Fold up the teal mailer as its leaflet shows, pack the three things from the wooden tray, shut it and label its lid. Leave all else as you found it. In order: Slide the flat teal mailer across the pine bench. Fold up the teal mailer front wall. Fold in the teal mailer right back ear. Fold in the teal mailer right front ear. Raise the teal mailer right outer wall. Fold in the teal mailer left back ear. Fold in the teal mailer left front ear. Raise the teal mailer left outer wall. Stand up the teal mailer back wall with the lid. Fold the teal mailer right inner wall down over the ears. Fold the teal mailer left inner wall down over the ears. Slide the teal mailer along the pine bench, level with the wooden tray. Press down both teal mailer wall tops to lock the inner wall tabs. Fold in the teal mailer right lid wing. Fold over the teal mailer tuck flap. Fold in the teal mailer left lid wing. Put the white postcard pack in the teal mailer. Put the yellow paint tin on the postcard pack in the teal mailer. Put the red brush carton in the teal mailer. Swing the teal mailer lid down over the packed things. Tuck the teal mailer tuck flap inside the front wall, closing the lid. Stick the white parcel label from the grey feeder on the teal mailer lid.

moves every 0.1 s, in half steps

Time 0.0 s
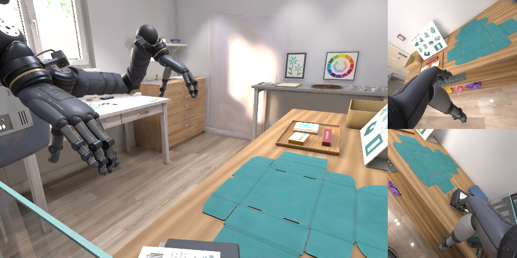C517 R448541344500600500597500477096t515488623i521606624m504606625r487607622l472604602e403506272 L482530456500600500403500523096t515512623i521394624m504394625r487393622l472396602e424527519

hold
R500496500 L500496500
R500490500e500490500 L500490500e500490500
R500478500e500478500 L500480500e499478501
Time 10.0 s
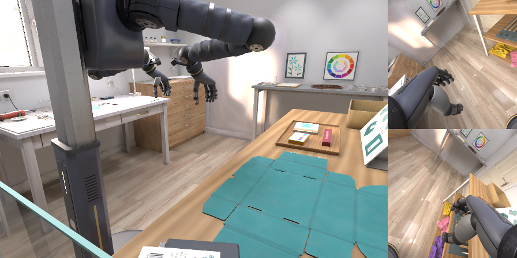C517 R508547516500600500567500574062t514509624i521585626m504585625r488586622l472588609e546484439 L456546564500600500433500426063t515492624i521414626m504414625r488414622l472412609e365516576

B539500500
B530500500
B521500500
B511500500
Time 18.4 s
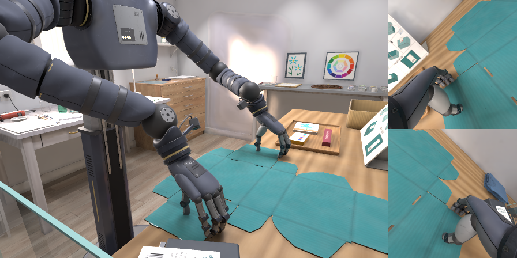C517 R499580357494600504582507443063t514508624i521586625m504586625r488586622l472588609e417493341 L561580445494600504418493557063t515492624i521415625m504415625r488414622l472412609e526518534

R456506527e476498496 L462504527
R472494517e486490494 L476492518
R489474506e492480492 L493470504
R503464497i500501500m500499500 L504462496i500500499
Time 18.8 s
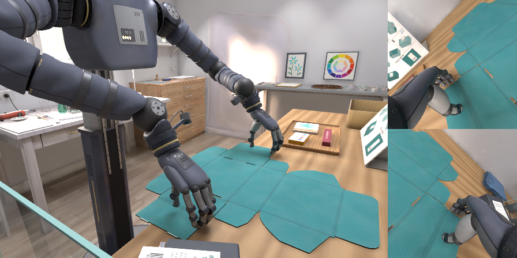C517 R495577359493600505582508443060t514508624i521583625m504584626r488586622l472588609e413491340 L558576448493600504418492557061t515492624i521416625m504415625r488414622l472412609e525516539

Ri500502500m500501499 Li500499500m500499500
R500494500 Li500498500
Ri500502500 L500498500
Ri500501500m500501500 L500498500
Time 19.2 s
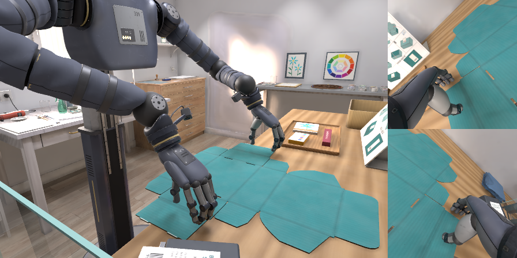C517 R495575359493600505582509443062t514508624i521585625m504585625r488586622l472588609e412489339 L558575448492600505418491557063t515492624i521415625m504414625r488414622l472412609e526516539

hold
hold
R500498500 L500498500
hold
R500498500
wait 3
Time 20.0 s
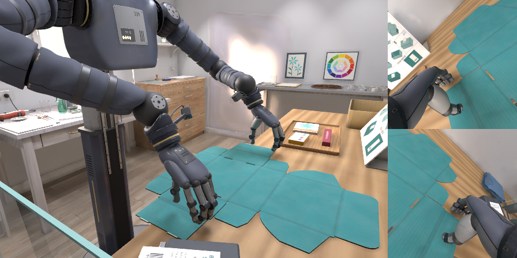C517 R495575359493600505582509443062t514508624i521585625m504585625r488586622l472588609e412489339 L558575448492600505418491557063t515492624i521415625m504414625r488414622l472412609e526515539

Re489518506
Re480534511
Re475540514 L499500501
Re476540516
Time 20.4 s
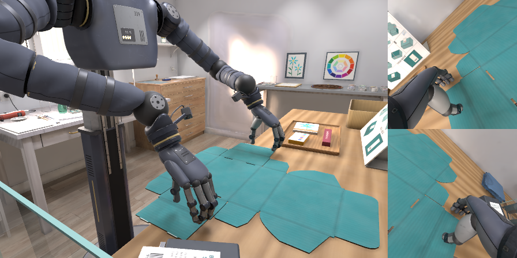C517 R495575359493600505582509443062t514508624i521585625m504585625r488586622l472588609e409495341 L558575448492600505418491557063t515492624i521415625m504414625r488414622l472412609e526515539

Re477540517 L500500500
Re479540518
Re479540521
R501500501e482540524
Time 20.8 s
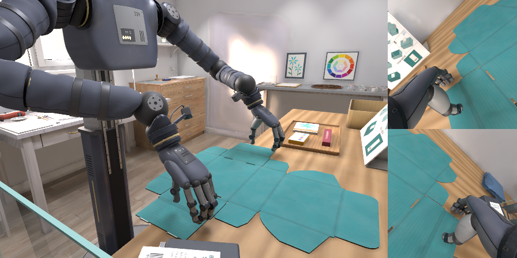C517 R495575359493600505582509443062t514508624i521585625m504585625r488586622l472588609e404503345 L558575448492600505418491557063t515492624i521415625m504414625r488414622l472412609e526515539

Re483540525
R499500501e483540525
R497500500e489526517
hold
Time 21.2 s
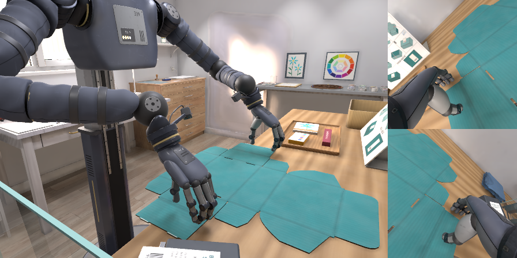C517 R495575359493600505582509443062t514508624i521585625m504585625r488586622l472588609e401511350 L558575448492600505418491557063t515492624i521415625m504414625r488414622l472412609e526515539

hold
R501500501
hold
R497500503499500499500t501496500i500504500m500504500r500504500l500503499 L499500499500502500500t500504500i500496500m500496500r500496500l500497499
R482494524492500489500t501488500i500512500m500512500r500512500l500510496 L497498483499516499500t500511500i500489500m500489500r500489500l500491497
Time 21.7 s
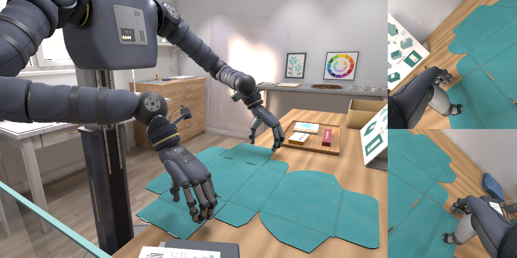C517 R495575360494600504582507443067t515506624i521588625m504588625r488588622l472590609e401511350 L558575447493600505420491559067t515494624i521412625m504412625r488412622l472410609e526515539

R463488545484500476500t500482499i500516500m500518500r500517500l500513495 L496498465499530499500r500490500
R455486554479500470500t500486499l500511495 L493498456499536499500l500494498
R456486555479500470500i500506499m500507500 L492498455497538500500
R458486557480500472500 L493496456497538500500
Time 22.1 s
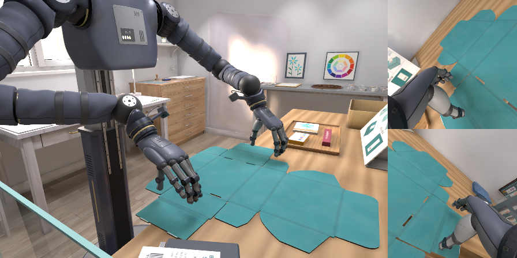C517 R486572371515598489581481444096t515490623i521602625m504604625r487603622l472602603e388514354 L556574438495600505439493579084t515503624i521404625m504404625r488403622l472404606e529515534

R460486557482500470500r500501500 L496498459496536499500
R460486557480500469500i500501500e453516532 L496498459496536499500
R458488557479500470500 L494498458497538500500
R458488557479500470500 L493496456497538500500
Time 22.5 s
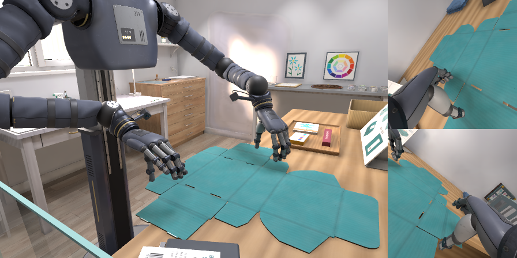C517 R478568383536590474573455449096t515490623i521604625m504604625r487604622l472603603e378517362 L555574428497600504463495593085t515503624i521404625m504403625r488403622l472404607e532513528

R458488557480500472500 L493498456497536500500
R458488554480500472500 L494498458496536499500
R459490555479500470500e476518538 L494496458496538499500
R460492557479500470500 L494498458499538499500
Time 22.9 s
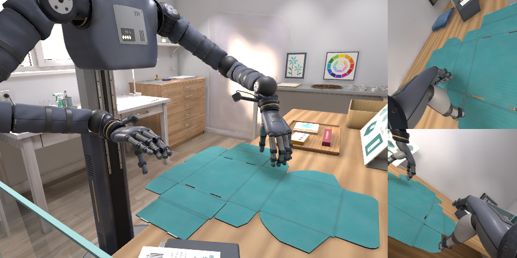C517 R470565394555574462561433457096t515490623i521604625m504604625r487604622l472603603e371521370 L554573419498600503490497600085t515503624i521404625m504403625r488403622l472404607e535511519

R467498555479500470500 L496498456499536499500
R484514555480500472500 L494498458497536500500
R501528555480500472500 L494498458496538499500
R514538557479500470500 L496500459496538499500
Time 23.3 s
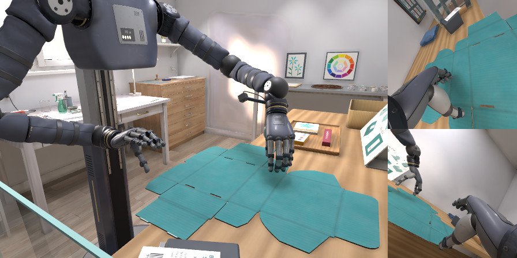C517 R468568406569554451544416469096t515490623i521604625m504604625r487604622l472603603e371529382 L553573409499600501518499598085t515503624i521404625m504403625r488403622l472404607e536510507

R520544554480500472500 L496504462499534499500
R531540540482500473500 L496522473499524499500
R542532520482498476500 L497540483499514499500
R558520487486498480500 L499546493500506500500
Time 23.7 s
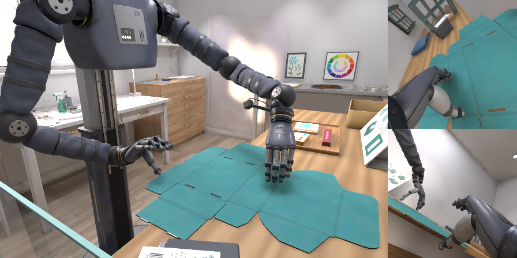C517 R476575412578532446526405482096t515490623i521604625m504604625r487604622l472603603e383539394 L552579404500600500534500594085t515503624i521404625m504403625r488403622l472404607e534511497

R569502462490500487500 L501540499e492508483
R554464463501500501500 L501526501
R531430477511500514500
R523414480516500521500e470474453 L500520506503500500500
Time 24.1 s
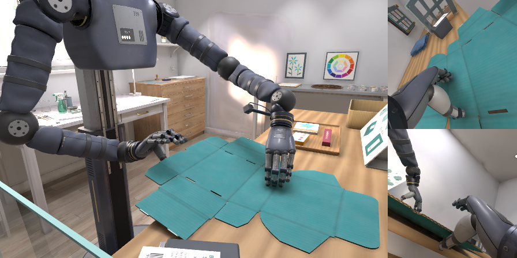C517 R485565406577535447529406480096t515489623i521604625m504604625r487604622l472603603e387539390 L552581403500600499534501594084t515504624i521404625m505405624r488403622l472404607e533512494

R530414479516500524500e480478458 Lt500499501m499497502
R538418473516500524500e492484466 Lt500498501
R542422472516500524500t499502500e503490475 Lm499496502
R548426466517500523500e517494477
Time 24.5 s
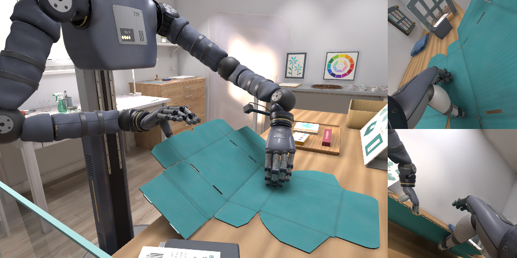C517 R493548401568555452545416469096t515490623i521604625m504604625r487604622l472603603e385535382 L552580403500600499534501594084t515503625i521404625m504405625r488403622l472404607e533512495

R554432460517500523500e533498479 Lt500498500m499495501
R559438458516500524500e548500480
R554450463514500520500e552500482 Lm498495501
R511492492503500503500t500502500 Lm498495501
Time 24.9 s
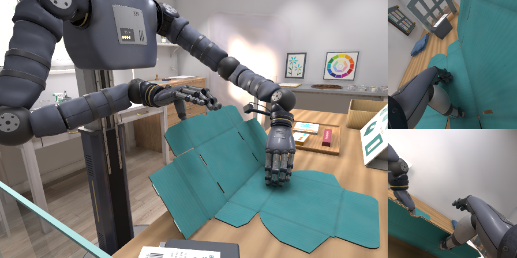C517 R503536394560568458556427460096t515490623i521604625m504604625r487604622l472603603e394535378 L552580403500600498534501594084t515504624i521404625m505405625r488403622l472404607e533512495

R466538523490500487500t501504501 Lt500498500m498494501
R445566538484500479500 Lt500497500
R446572537483500475500
R453578532483500475500e476502521 Lm498494501
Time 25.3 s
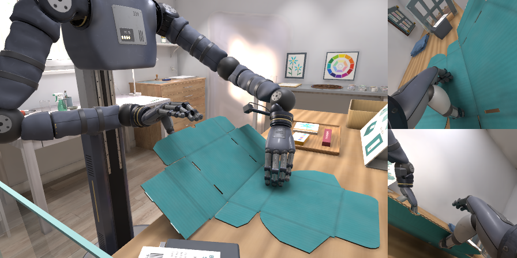C517 R492549401569553451543415470095t516494624i521604625m504604625r487604622l472603603e384535383 L552580404500600498534502594084t514503624i521404625m504404625r488403622l472404607e533512495

R462576530484500479500
R479548518490498487500 Lt501498501
R494518506t500499500 Lm498493501
Rt499497500
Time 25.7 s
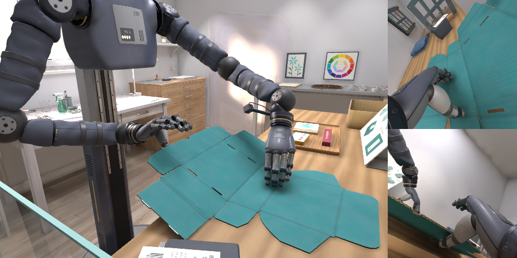C517 R487557405574543449536410476095t516493624i521604625m504604625r487604622l472603603e383536386 L552580404500600498534501594084t515503624i521404625m504404625r488403622l472404607e533512495

Rt499496500
hold
Rt500499500
R504504496 Lm499493501
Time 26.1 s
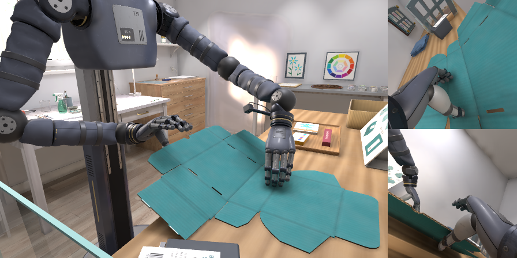C517 R487557405574544449536410475096t515490624i521604625m504604625r487604622l472603603e383536386 L552580404500600498534501594084t515503625i521404625m504404625r488403622l472404607e533512495

R506504494
R507504496
R507502496
Rt500501500
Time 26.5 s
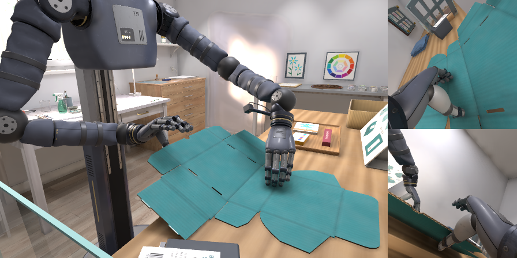C517 R488557404574544448536410475096t515489623i521604625m504604625r487604622l472603603e383536386 L552580404500600498534502594084t515503625i521404625m504404625r488403622l472404607e533512495

hold
R501506499501500499500 L500514503t501501500i500498500m498491500r500498500l500497499
R499516501499500496500 L497488503m498490500
R494526503496500493500 L492462506t501502500
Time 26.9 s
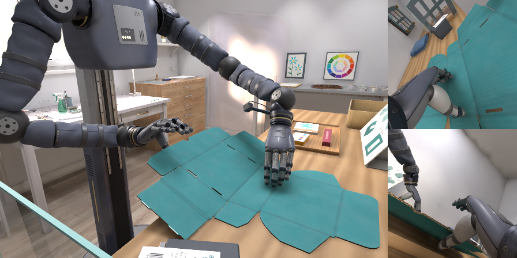C517 R488559405575542448534409476096t515490623i521604625m504604625r487604622l472603603e384537386 L552578404500600500534501594089t516503625i521402625m502395626r488402622l472402605e533512496

R493528504494500492500 L482444513t500502500m501501500
R492528508494500492500 L462450524t499501500m502506500
R492528508493500493500 L435470537t499501500
R492530506494500494500 L417492544m501504500
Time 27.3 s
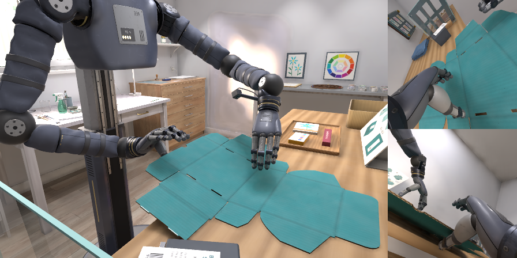C517 R486565406577535446529406481096t515490624i521604625m504604625r487604622l472603603e385538389 L541570410500600500534500594089t515505625i521402625m504400626r488401622l472401605e536510506

R493530504496500493500 L412514542m500502500
R494530503496500493500 L425532535e489514542
R496530504497500494500 L452548523
R496530504497500494500 L479556513
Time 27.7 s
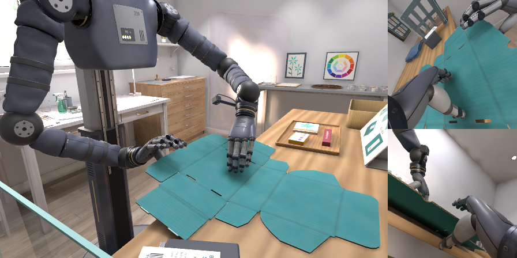C517 R485571407579529446524404483096t515490624i521604625m504604625r487604622l472603603e388540392 L528577417500600500534500594089t515505625i521402625m504401626r488401622l472401605e534513516

R497530503496500496500 L493550504
R499526501496500496500 L499536501
R500514500 L500530503
R501504499 Lt501497500m499498501
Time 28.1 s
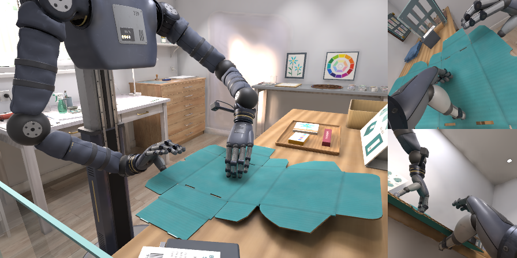C517 R484575407580525445521403486096t515489623i521604625m504604625r487604622l472603603e391541395 L527581416500600498534502594090t514508624i521402625m504404624r488401622l472401605e532515515

Lm499497501
Lt501495501m499496502
R500502503t500504502i500492501m500494500r500495500l500497502 Lm499495502
R493506518503500503500i500486500m500488500r500489500l500492504 Lt501494501
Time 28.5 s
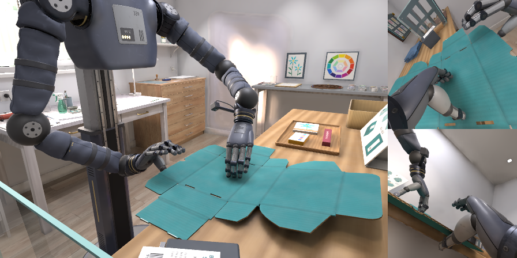C517 R484576408579526445521403486095t515490624i521598626m504600625r487601622l472601604e391541395 L527581416500600498534502594090t515508624i521402625m504404624r488401622l472401605e532515515

R491504528506500508500i500488500m500488500r500489500l500491504 Lt501494501m499494502
R500484517513502518500t500501500i500490499m500488500r500489500l500490504 Lt501493501
R511464497518500527500i500490500m500488500r500489500l500488502 Lm499494502
R523454483521500530500i500494500m500494500r500489500l500495501 Lt501493502m499494502
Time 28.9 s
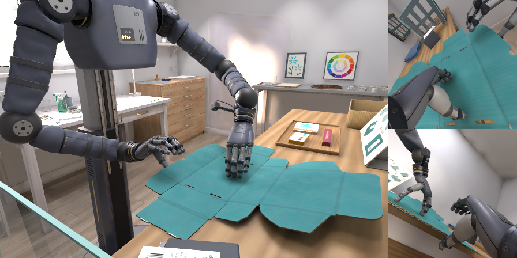C517 R484572411574543448535410476080t515489623i521583625m504584625r488586622l473585610e386540394 L527581416500600498534502594089t515507624i521402625m504403625r488401622l472401605e532515516

R533456476521500530500i500495500m500495500r500495500 Lt501493502m499494502
R542460469521500530500t500511503m500499500r500494500l500497499 Lt501492502m499493502
R548468466521500530500t501527504i500491499m500496499e509494475
R554480463523500531500t502543502i499484498m500493498
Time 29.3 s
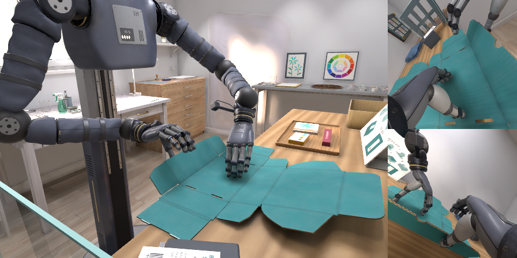C517 R491565406561566457554425462065t513499625i521576625m504581625r488579622l473581609e383537389 L527580416500600497534502594088t515505625i521402625m503402626r488401622l472401605e532515516

R561492459523500531500t503547498i499481497m500491498 Lt501493501m500493501
R562500458521500530500
R557494463520500528500t505529493i500491498m500492499r500494500l500494500 Lm502494501
R535460473516500521500t502493498i501512503m500500502r500495500l500495500e540498475 Lm503495501
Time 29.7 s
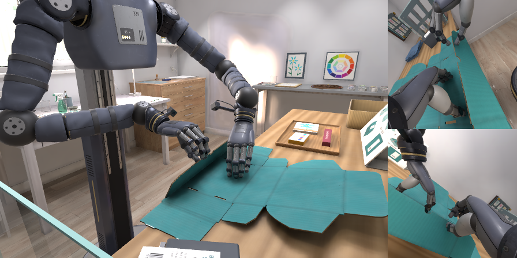C517 R501564399545584469569445453014t515536623i520559622m504571623r488576622l473578609e391538385 L528580416501600498533502594087t516503625i521402625m502400626r488401622l472401605e532515516

R517436469513500518500t501476499i501520503m500508502r500503500l500503500e531490466 Lt499496500
R513454442514502520500t500473501l500505500e526480455 Lt498497500m504496500
R514482418517502523500t500488500l500505500e521472442 Lm504497500
R516500400517500525500t499498500e518462434 Lt498498501
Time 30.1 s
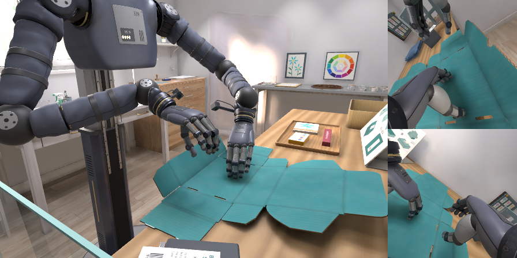C517 R503555386532592478576462447054t516511624i521579625m504580625r488580622l473582609e397534376 L528580416501600498533502594089t516503624i521402625m504398625r488401622l472401605e532515515

R517508395518500527500t499502500e520458435 Lt498498501m503499501
R521512397518500527500r500501500 Lm503500501
R528516404518500527500 Lt497497500m503500501
R540530412518500527500 Lm503501501
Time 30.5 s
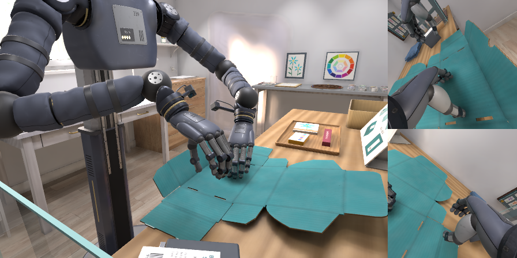C517 R507558365512599491581485444052t515513624i521580625m504580625r487581622l473582609e402525363 L528580416501600498533502594089t516504625i521402625m504398625r488401622l472401605e532515515

R548546421520500528500 Lt497498500
R555554425520500528500 Lm502502501
R551548435518500524500 Lm502503501
R530528465
